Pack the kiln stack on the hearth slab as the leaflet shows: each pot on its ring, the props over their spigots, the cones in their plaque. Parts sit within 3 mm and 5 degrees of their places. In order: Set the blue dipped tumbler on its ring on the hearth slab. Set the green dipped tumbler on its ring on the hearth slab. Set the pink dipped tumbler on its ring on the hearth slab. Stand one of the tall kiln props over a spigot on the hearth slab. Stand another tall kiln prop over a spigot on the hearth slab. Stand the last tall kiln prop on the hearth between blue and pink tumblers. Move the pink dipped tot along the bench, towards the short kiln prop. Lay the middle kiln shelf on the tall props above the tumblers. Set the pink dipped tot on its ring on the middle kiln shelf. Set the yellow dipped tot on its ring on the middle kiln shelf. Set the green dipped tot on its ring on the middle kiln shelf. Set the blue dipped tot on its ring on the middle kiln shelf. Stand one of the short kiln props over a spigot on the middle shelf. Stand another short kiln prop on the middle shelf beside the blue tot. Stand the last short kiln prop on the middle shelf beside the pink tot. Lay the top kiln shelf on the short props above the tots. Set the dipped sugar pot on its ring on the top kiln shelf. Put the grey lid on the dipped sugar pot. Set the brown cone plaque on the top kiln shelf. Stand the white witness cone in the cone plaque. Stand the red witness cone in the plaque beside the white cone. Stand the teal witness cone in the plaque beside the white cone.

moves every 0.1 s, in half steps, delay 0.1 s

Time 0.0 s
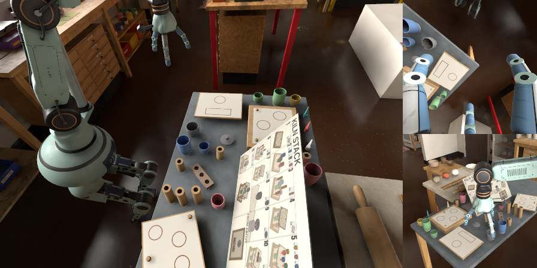C550 R461601450500600500501500600142t500418647i571541647m429541647e386538405

hold
R500496500
R500486500e498488501
R500474500e498472501
R500464500e498462501
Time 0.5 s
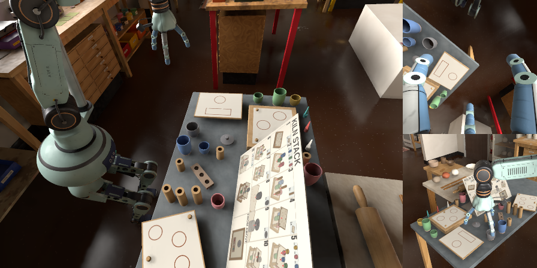C550 R460598450500600500501500600142t500418647i571541647m429541647e386535405

R500454500e498460501
R500448500e498462501
R500452500e498462501
R502460499e501462502
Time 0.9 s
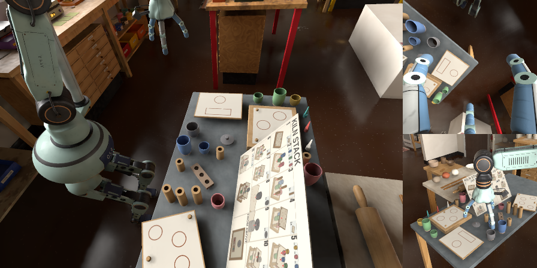C550 R460587450500600500501500600142t500418647i571541647m429541647e386527406

R503462500e501460502
R501458502e498456501
R500458500e498456501
R500458500e498456501
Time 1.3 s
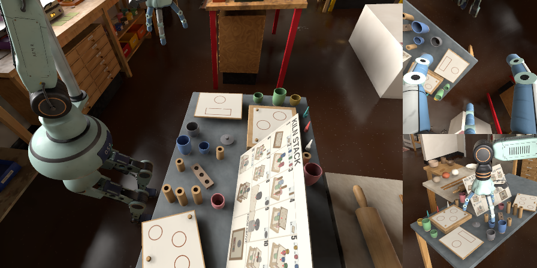C550 R461578450500600500501500600142t500418647i571541647m429541647e386517406

R502454499e498454501
R502458499e498452501
R502458499e497450500
R500456500499500498500e497448500
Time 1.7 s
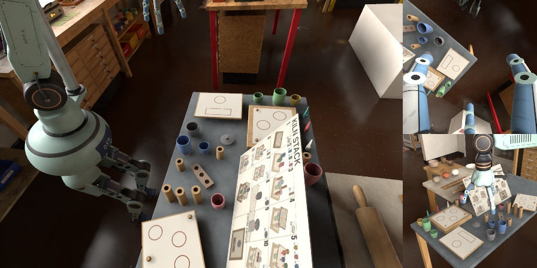C550 R461568450500600500501500600142t500418647i571541647m429541647e386507406

R501458502e497448500
R500466500500500500500e498450501
R500478500501500502500e500452500
Re501470502
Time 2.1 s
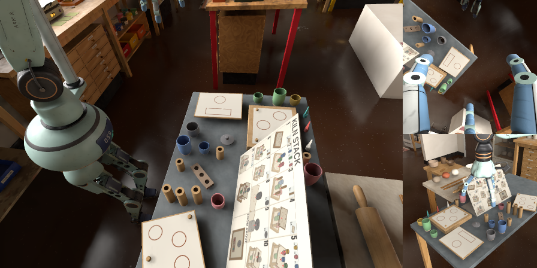C550 R461561450501600500501500600142t500418647i571541647m429541647e386496406

R500502500
hold
hold
hold
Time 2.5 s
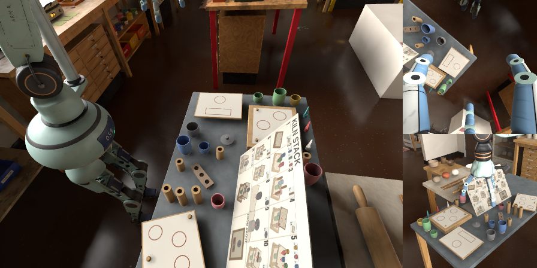C550 R460561450500600500501500600142t500418647i571541647m429541647e386495406

R504498499t500501500i499500500m501500500
R504496492500502500500t500512500i490494500m510494500
R501496482500506500500
R502516466500510500500t500510499i491495499m509495499
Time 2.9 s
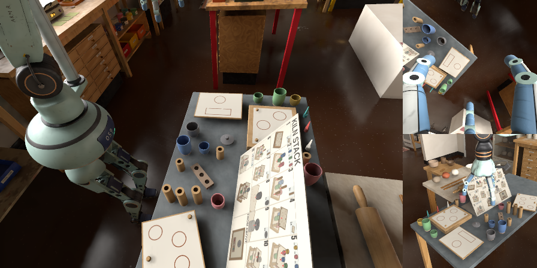C550 R461561448500600500503500600128t500428647i562536647m438536647e385495406

R504542452500512500500t500507499i491495499m509495499
R507558445500514500500t500506500i490494500m510494500
R507566440500516500500t500505500i490494500m510494500
R507568440500516500500t500506500i489494500m511494500
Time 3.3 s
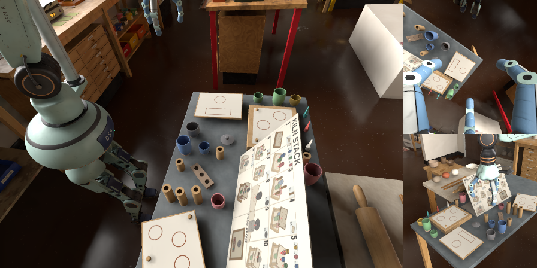C550 R462573437500600501513499599105t500436647i551530647m449530647e384494403

R506570438497516500500t500507500i490494500m510494500
R506570438497518500500t500508500i490494500m510494500
R506570438500518500500t500509500i496497500m504497500
R506568438500516500500t500509500i496498500m504498500
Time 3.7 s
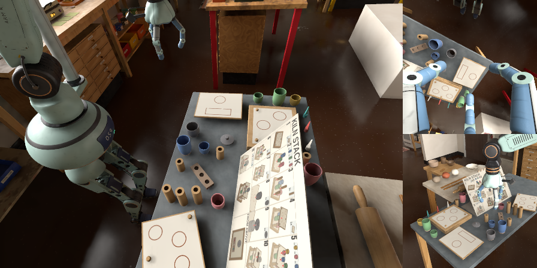C550 R464589423499600501526500597082t500446646i540523647m460523647e386495401

R507568440499516498500t500509500
R506570438499516498500t500501500
R506570438499516498500t500508499i487493498m513493498
R506570438497518500500t500504500i499499500m501499500
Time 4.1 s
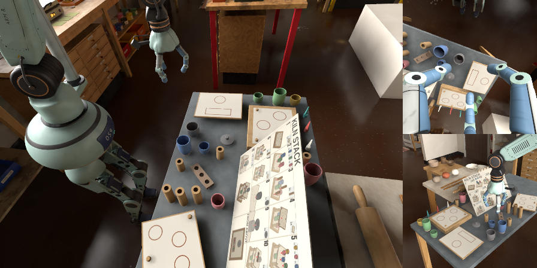C550 R465604410500600501537499593071t500453646i536521646m464521646e392496399

R508570437497518500500t500511499i490494498m510494498
R507568440500516500500t500500501i506503501m495503501
R506570438500516500500
R507568440499516498500m493504501
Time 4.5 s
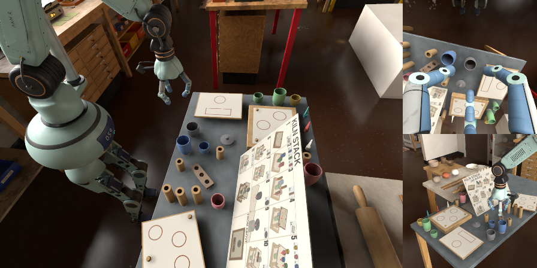C550 R467620396499600501549500587066t500458647i535520647m465520647e402501396

R506568441499516498500t500498500i503502500
R506572438497518500500
R507568442497516500500
R506562448500514500500
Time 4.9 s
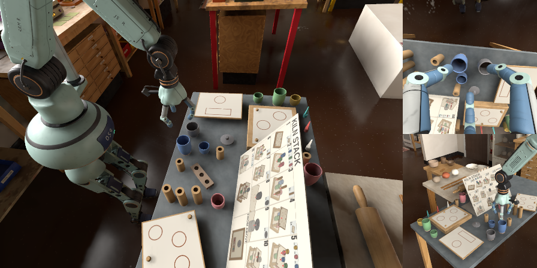C550 R469635383499600500560500580072t500456647i538522647m462522647e413507390

R505552459499512498500
R501542472499508498500
R502530486
R501518494
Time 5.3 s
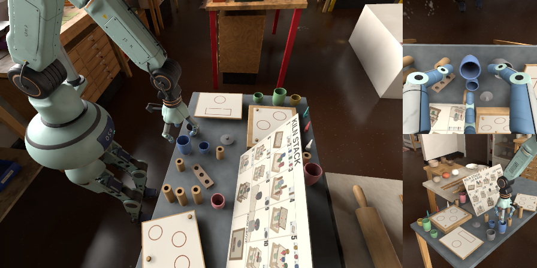C550 R470645376500600500564500576072t500456647i538522647m462522647e419512386

R500510500
R500504500
hold
hold
hold
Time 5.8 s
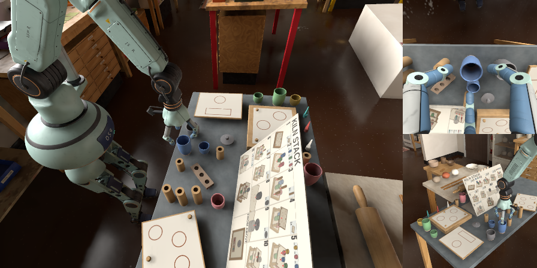C550 R470646376500600500564500577072t500456647i538522647m462522647e420513386

R501510502500502500500
R502522503
R505532504
R504536502
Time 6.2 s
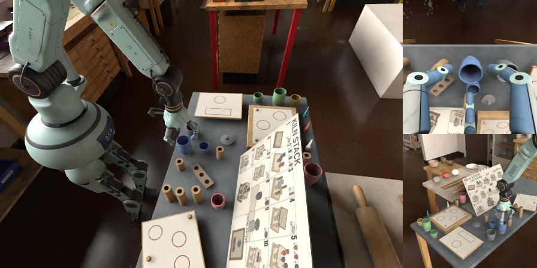C550 R470651377500600500565500576072t500456647i538522647m462522647e423516386

R501534502
R498526501t500505500i496497500m504497500
R500518500
R500512500t500505500i496498500m504497500
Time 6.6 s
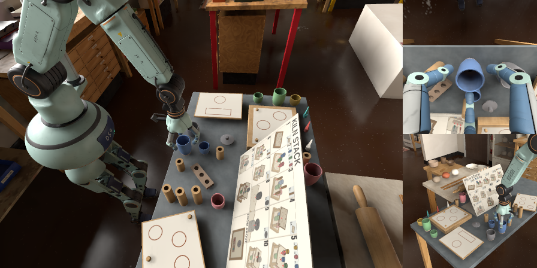C550 R470657377500600500565500576066t500459647i536520647m464520647e427519385

R500506500t500506500i495498500m505498500
Rt500506500i495498500m505498500
Rt500506500i496497500m505498500
R500500500t500506500i496497500m504497500
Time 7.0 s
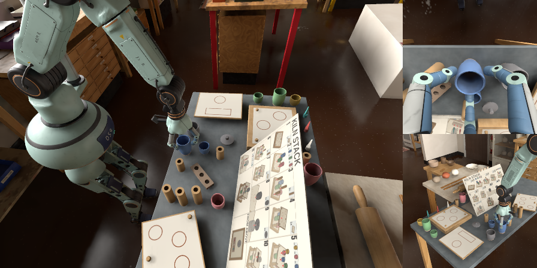C550 R470657377500600500565500576054t500466647i531518647m469518647e427520385

Rt500501500i496497500m501499500
Rt500503499i497498499m503498499
Rt500507497i492496497m509495497
Rt500512496i487493495m514492495
R500498500t500513496i486492495m515491495
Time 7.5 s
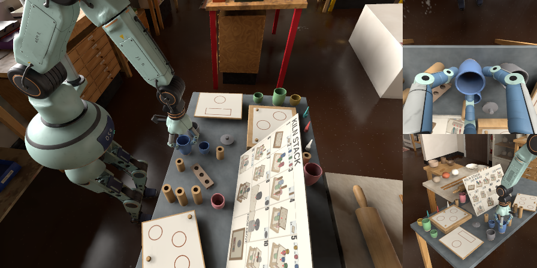C550 R470658377500600500565500576050t500468646i529517646m471517646e427520385

R500480500
R501460502
R501438504
R507424512
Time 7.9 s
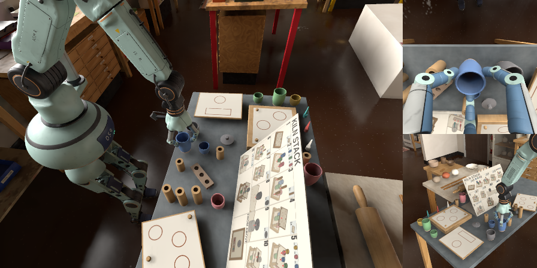C550 R470650377500600500565500576050t500468646i529517646m471517646e423515386

R523434538
R541454565
R549476583
R552492591
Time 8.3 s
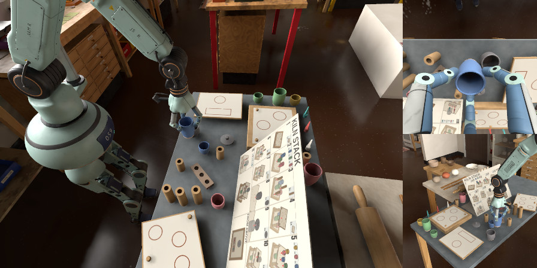C550 R478639390500600500565500576050t500468646i529517646m471517646e420512393

R554498589
R555500591
R552500591
R552500591
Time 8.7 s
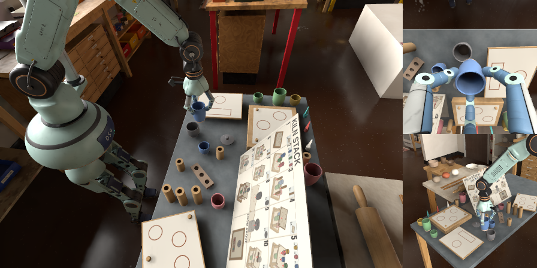C550 R489639410499600499565501576050t500468646i529517646m471517646e426518402

R552500586
R546502578
R538500564
R527500547
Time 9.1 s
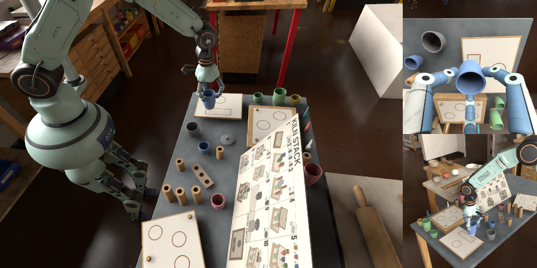C550 R499639427499600500565501576050t500468646i529517646m471517646e432525411

R518500531
R512500519
R506498508
R502498503
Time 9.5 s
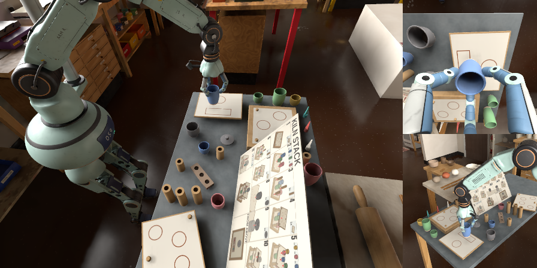C550 R502639432500600500565500576050t500468646i529517646m471517646e433528413

hold
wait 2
R500500500m513490495 B503501499
B511502496
B523504491
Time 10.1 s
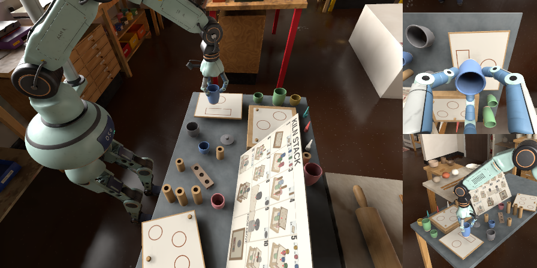C550 R503638432500600500565500576050t500468646i529517646m471517646e435528413

B536506487
B547508483
B553509481
B559510478
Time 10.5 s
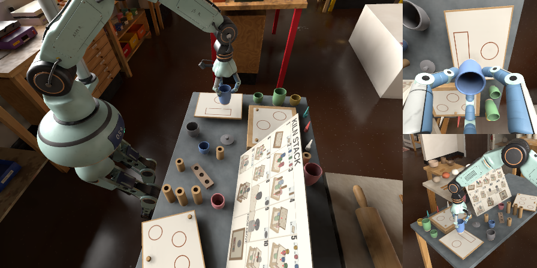C550 R521639428500600500568500573050t500468646i529517646m471517646e455528412

B563510477
B562510477
B560510478
B556510479
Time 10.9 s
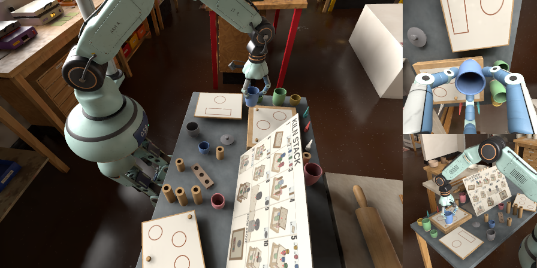C550 R551639421500600500573500568050t500468646i529517646m471517646e483528410

B549509482
B540507485
B529505489
B517503494
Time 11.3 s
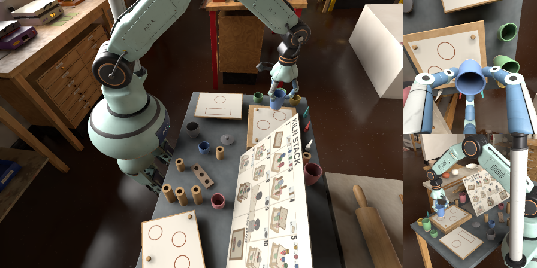C550 R573639415499600500577500564050t500468646i529517646m471517646e502528407

hold
hold
hold
hold
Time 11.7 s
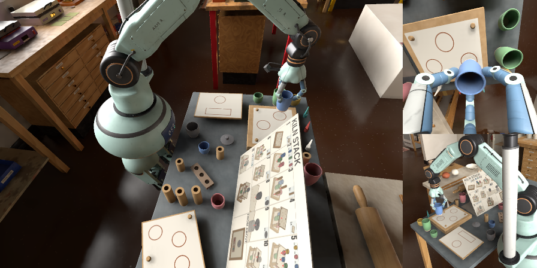C550 R574639414500600500577500564050t500468646i529517646m471517646e503528407

hold
hold
hold
R500510497
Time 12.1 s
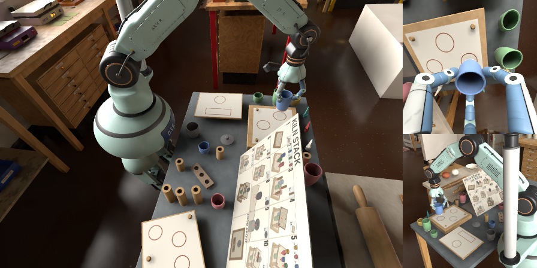C550 R575639414500600500577500564050t500468646i529517646m471517646e503528407

R503524494
R506532494
R504530496
R500522497500502500500
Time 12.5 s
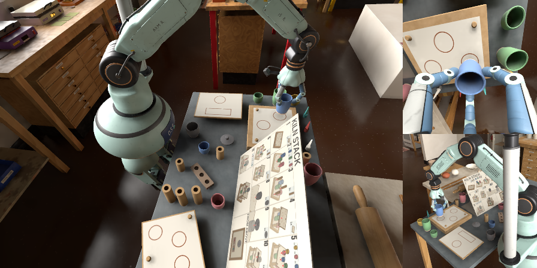C550 R576644413500600500577500564050t500468646i529517646m471517646e506531406

R500514500
R500506500
R500502500
hold
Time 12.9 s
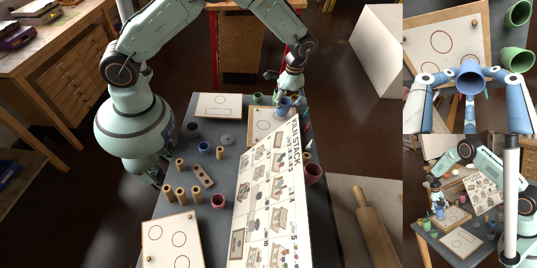C550 R576647412500600500578500563050t500468646i529517646m471517646e507532406

hold
R497502500
R494502503
R494504503
R497508500
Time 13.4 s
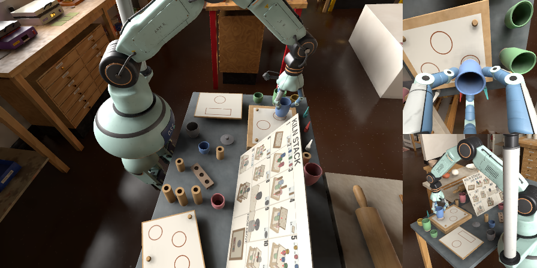C550 R575647413500600500578500563050t500468646i529517646m471517646e506532407

R500510500
R500510500
R500508500
hold
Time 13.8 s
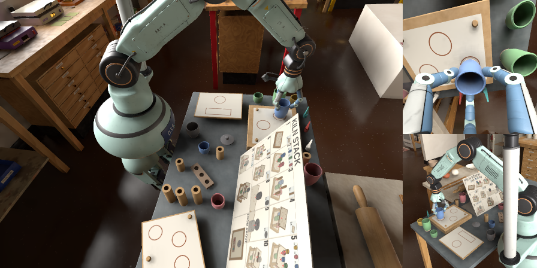C550 R575650413500600500578500563050t500468646i529517646m471517646e507533407

R500500500
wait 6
Rt500506499i493496498m507495498
Rt500499500i499500500m501500500
Rt500498500i502501500m498501500
Rt500496500i504502500m497502500
Rm497502500
Ri502501500
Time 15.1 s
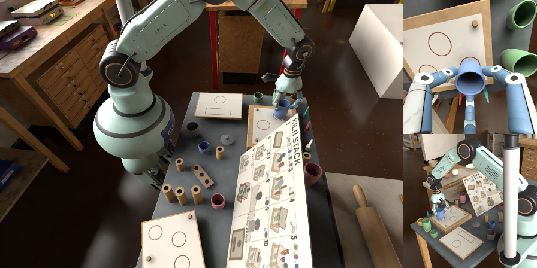C550 R575650413500600500578500563056t500465647i532518646m469519647e507533407

Rt500498500m499500500
Rt500498500
R500492500t500496500i502501500m497501500
R500476500
R500458506t500495500i505503500m495503500
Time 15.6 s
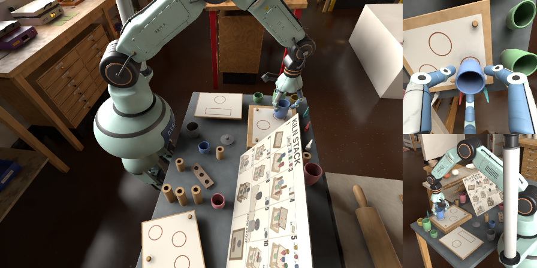C550 R575647413500600500578500563063t500460647i534520646m466520647e506532407

R503444514t500496500
R508448535
R513470562
R516496579
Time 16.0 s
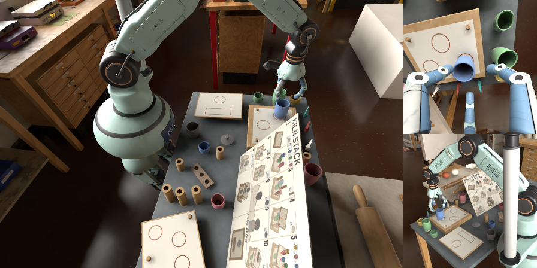C550 R576638421500600500578500563071t500456647i538522646m462522647e504529410

R518512586
R516522579
R516524567
R510524548
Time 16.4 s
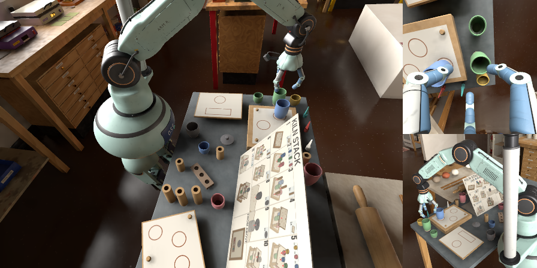C550 R580641438499600500578501563071t500456647i538522646m462522647e507536419

R505524527
R502520513
R500514503
hold
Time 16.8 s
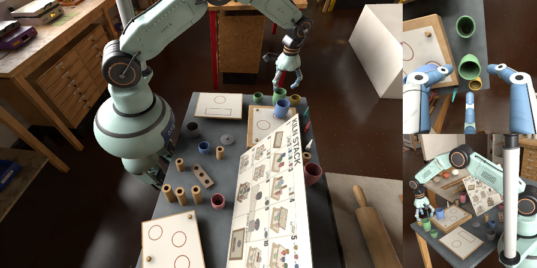C550 R580646442499600500578500563071t500456647i538522646m462522647e509539421

R500502500
hold
hold
R499518499
R500536497
